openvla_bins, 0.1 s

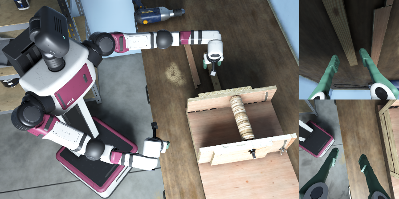R 42 196 1431, 16 5 99, 97 19 -17, 58. L 320 -183 1646, 12 21 97, -97 21 7, 57. Camera 1407, -5 -50 -86

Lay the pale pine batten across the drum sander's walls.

128 128 128 128 128 128 148 128 128 130 128 128 128 145
